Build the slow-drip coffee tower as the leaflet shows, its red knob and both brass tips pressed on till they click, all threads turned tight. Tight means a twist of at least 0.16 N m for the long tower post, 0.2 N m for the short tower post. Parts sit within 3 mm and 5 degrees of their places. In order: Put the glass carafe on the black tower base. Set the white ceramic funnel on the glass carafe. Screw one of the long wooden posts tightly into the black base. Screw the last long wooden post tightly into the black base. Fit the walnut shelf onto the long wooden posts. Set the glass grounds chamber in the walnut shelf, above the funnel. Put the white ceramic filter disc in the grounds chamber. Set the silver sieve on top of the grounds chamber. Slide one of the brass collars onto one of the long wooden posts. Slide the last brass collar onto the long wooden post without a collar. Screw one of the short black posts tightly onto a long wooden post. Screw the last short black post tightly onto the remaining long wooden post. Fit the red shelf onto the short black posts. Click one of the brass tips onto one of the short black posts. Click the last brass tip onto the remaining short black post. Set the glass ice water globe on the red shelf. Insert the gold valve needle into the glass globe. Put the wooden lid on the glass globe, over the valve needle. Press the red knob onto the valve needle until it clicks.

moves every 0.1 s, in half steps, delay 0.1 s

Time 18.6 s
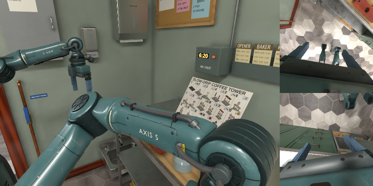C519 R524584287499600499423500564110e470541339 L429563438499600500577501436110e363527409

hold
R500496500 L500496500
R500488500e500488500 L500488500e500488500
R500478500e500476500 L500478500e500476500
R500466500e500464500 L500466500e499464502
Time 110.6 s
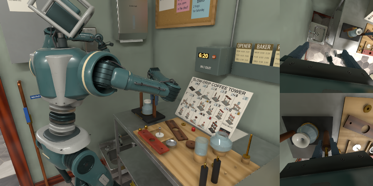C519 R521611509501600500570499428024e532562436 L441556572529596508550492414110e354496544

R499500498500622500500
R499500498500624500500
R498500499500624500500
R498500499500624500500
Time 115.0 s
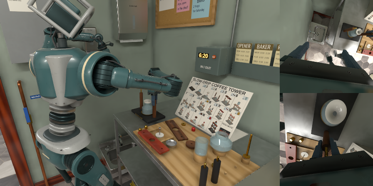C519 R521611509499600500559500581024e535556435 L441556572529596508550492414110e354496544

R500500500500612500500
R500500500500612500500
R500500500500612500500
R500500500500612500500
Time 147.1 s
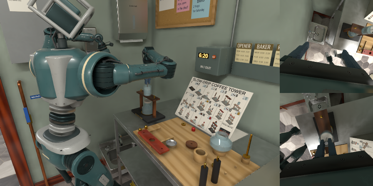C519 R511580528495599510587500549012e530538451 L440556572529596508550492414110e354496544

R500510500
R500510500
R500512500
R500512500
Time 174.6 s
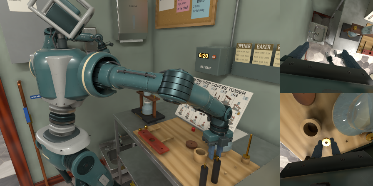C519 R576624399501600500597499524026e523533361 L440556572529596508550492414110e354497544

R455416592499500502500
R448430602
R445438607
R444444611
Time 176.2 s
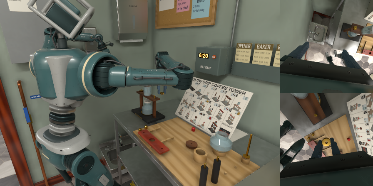C519 R531585490500600500597500524026e541541417 L441556572529596508550492414110e354496544

R454510589
R471524554502500501500e484506552
R488532524e493508519
R498528506e499506502
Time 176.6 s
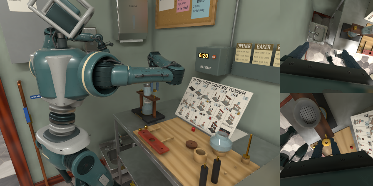C519 R521587509500600500597500524026e537542437 L440556572529596508550492414110e354496544

R500520500e501506498
R502508501
hold
hold
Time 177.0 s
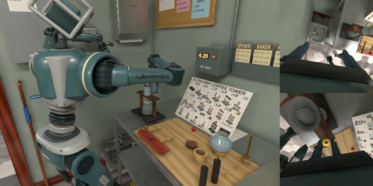C519 R521591510500600500597500524026e537543437 L440556572529596508550492414110e354497544

hold
R500500500
R501504498
R501510498
R501512498
R500512500
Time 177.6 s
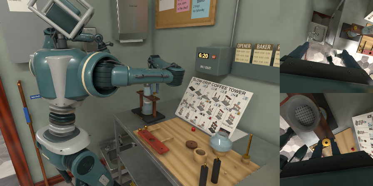C519 R521592510500600500597500524026e537544436 L440556572529596508550492414110e354497544

R500512500
R500512500
R500512500
R500512500
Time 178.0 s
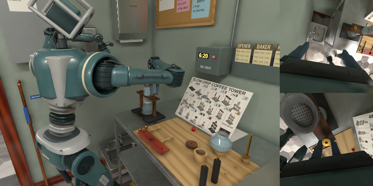C519 R521595510500600500597500524026e537545436 L440556572529596508550492414110e354497544

R500510500
R500510500
R500512500
R500512500
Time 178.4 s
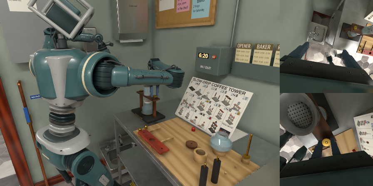C519 R521597510500600500597500524026e537546436 L440556572529596508550492414110e354497544

R500510500
R500510500
R500512500
R500512500
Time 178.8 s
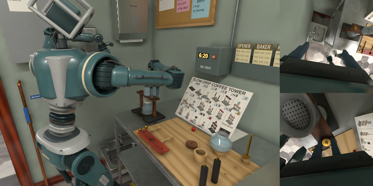C519 R521599509500600500597500524026e536547436 L440556572529596508550492414110e354497544

R500500500
hold
hold
hold
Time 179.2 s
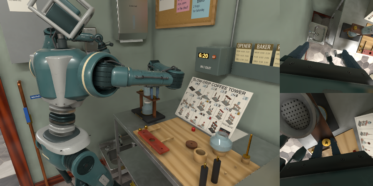C519 R521599510500600500597500524026e536547436 L441556572529596508550492414110e354497544

hold
hold
R500500500500500500513
hold
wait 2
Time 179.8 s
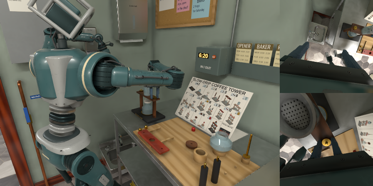C519 R521599509500600500597500524031e536547436 L440556572529596508550492414110e354497544

R500498500
R501486496
R503470488500496500500
R512464462500488500500
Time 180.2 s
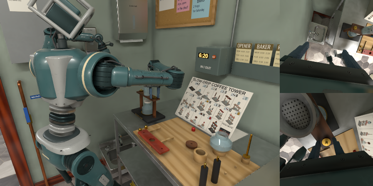C519 R521598509500600500597500524039e537546436 L440556572529596508550492414110e354497544

R524466432500480500500
R535472406500474500500
R539478390500470500500
R541484385498468501500
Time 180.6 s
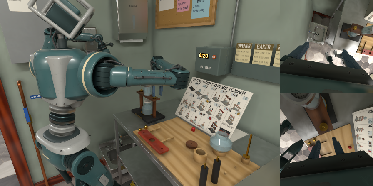C519 R526591496500600501593499536039e540543423 L441556572529596508550492414110e354497544

R541488383498468501500
R541490383498466499500
R543494383500466500500
R541496383500468500500
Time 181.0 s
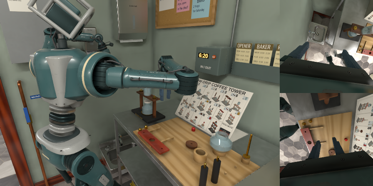C519 R535588472500600500582500558039e540540397 L441556572529596508550492414110e354497544

R541496383498468499500
R541496385498466499500
R543500385498466499497
R543502383500466500500
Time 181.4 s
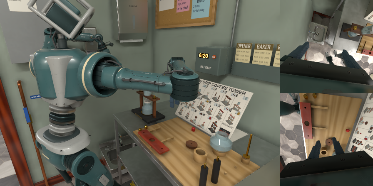C519 R543587447500600500566500576039e531536373 L440556572529596508550492414110e354497544

R543502383500466500500
R543502383498466499500e437486432
R543504383498466499500
R543508383500466500500
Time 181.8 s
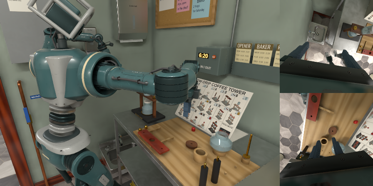C519 R552587422500600500545500589036e517531356 L440556572529596508550492414110e354497544

R541510383500466500500
R541512385498466499500
R541516385499468498500e461496475
R538522394499470498500e472504482
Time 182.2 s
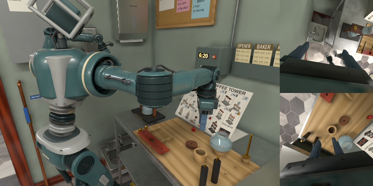C519 R561589397499600500522500598036e506528347 L440556572529596508550492414110e354497544

R535526408500472500500
R525532438500480500500
R513534468498490499500
R504526491
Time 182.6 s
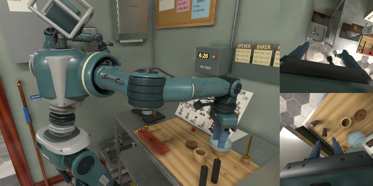C519 R568595378499600501504499600036e502529344 L441556572529596508550492414110e354497544

R501518498
hold
hold
hold
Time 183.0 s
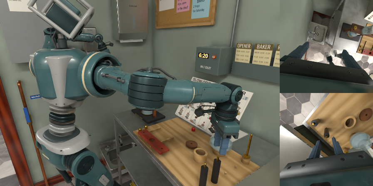C519 R569599376500600500502500600036e503529345 L440556572529596508550492414110e354497544

R500520500
R498540499501500498500
R498556501
R498560501e509512504
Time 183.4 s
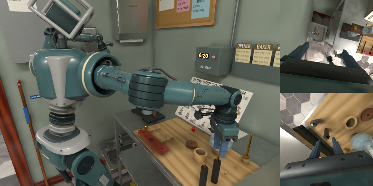C519 R568602376500600500502500600036e503529345 L440556572529596508550492414110e354497544

R500564500
R502562501
R500548500
R500530500
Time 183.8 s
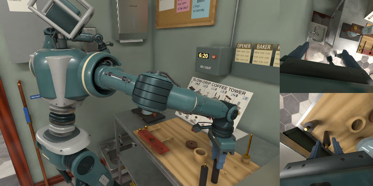C519 R568616376500600500502500600036e506531347 L440556572529596508550492414110e354497544

R500516500
hold
R500502500
R500500500500500500477
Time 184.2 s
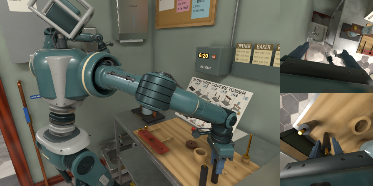C519 R568621376500600500502500600036e508532348 L440556572529596508550492414110e354497544

hold
hold
hold
hold
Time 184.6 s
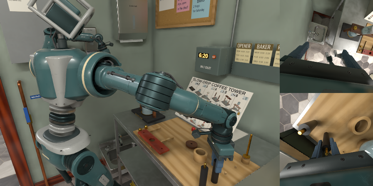C519 R568621376500600500502500600024e508532348 L440556572529596508550492414110e354497544

hold
R500480500
R499460504500498500500
R493446525500492500500
R488442553500486500500e495500497
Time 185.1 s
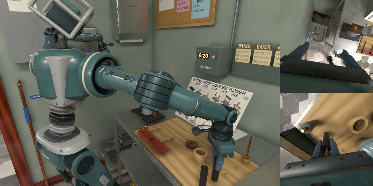C519 R568617377501600500502500600024e507531347 L441556572529596508550492414110e354497544

R483438580500480500500e505504503
R480436600500474500500e516502510
R477438610500470500500e530506520
R474442613499470502500
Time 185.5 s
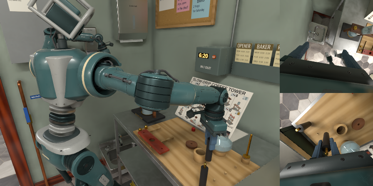C519 R565604392501600500487500599024e507531347 L440556572529596508550492414110e354497544

R472444615500470500500
R470446614502470501500
R467448615502470501500
R467450615500470500500
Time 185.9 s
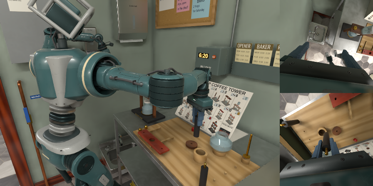C519 R560593413501600500468501595024e516532355 L441556572529596508550492414110e354497544

R465452615500472500500
R463454616500472500500
R459456615500470500500
R459458615500470500500
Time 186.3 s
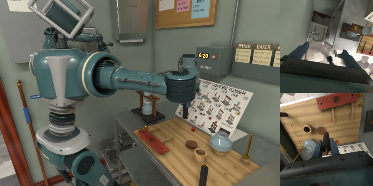C519 R552582441501600500447500585024e529535370 L441556572529596508550492414110e354497544

R457460615502470501500e545498605
R455460614502470501500e535490611 Le500496500
R453462614500472500500e526486614
R451464613500472500500
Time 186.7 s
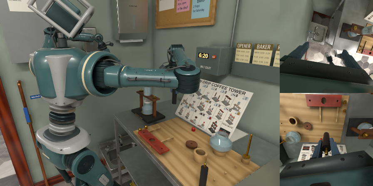C519 R543573465500600501429500570024e539535392 L441556572529596508550492414110e354496544

R449464615500470500500
R447466614502470501500e496474615
R445470614502470499500e486464614
R444472611501470498500e476466614
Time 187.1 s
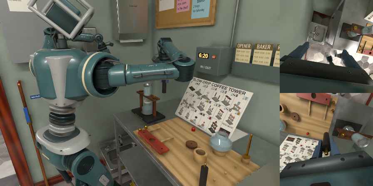C519 R532566490500600500416500554024e541531418 L441556572529596508550492414110e354497544

R439474612500470500500e466462613
R437480612502470501500e455460606
R437484612502468499500
R436492609502468499500
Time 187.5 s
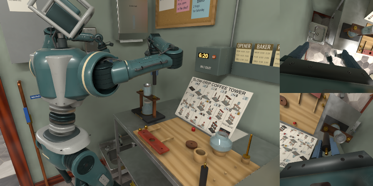C519 R520560514500600500406500534024e534523442 L441556572528596508550492414110e354496544

R432502608502468501500
R433518604502470501500
R443542588500476500500
R455560567501480498500
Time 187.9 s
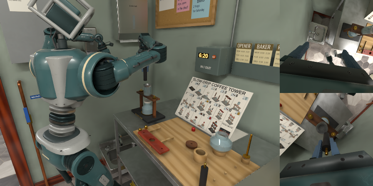C519 R507560534500600501401500514024e519521464 L441556572529596508550492414110e354497544

R476564537502488499500
R492558514502496501500
R501540502
R502522499
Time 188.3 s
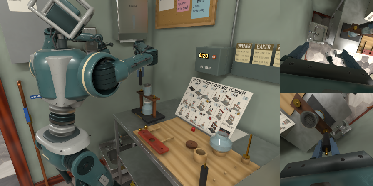C519 R499573546500600501400500502024e511526472 L440556572529596508550492414110e354497544

R500508500
R500504500
hold
hold
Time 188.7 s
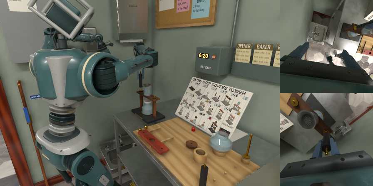C519 R499575546500600501400500502024e512528472 L440556572529596508550492414110e354497544

hold
R501502498
R501506496
R501510496
R501510498
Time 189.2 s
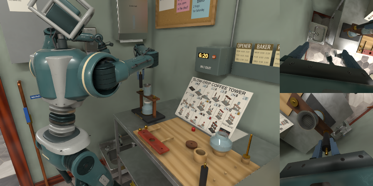C519 R499577546500600501400500502024e512528472 L440556572529596508550492414110e354497544

R501510498
R500510500
R502510501
R500510500
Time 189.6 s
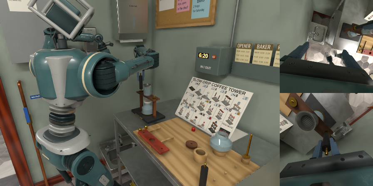C519 R499579545500600501400500502024e513530471 L440556572529596508550492414110e354497544

R500510500
R500510500
R500510500
R500510500498500499500
